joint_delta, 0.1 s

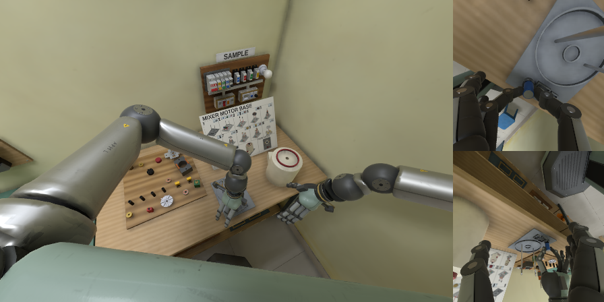R joints 93 70 -124 126 -37 -4 -29, 400 -207 947, 11 46 -88, -97 25 1, 126, tips 0 -75 145, 23 74 147, 0 74 147, -23 74 146. L joints 80 9 -113 104 -69 -15 -25, 380 10 876, -1 2 -100, 88 -48 -2, 13, tips 0 16 144, 23 -77 145, 0 -14 146, -23 -78 145. Torso joints 849. Base. Head 7 51. Camera 131 7 1570, 62 7 -78, 11 -99 0

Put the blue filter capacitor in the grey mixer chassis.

Rt500500500i500500500m500501500r500499500 L495497498492503502495487t500486494i500500500m500521490r500500500 B500500500
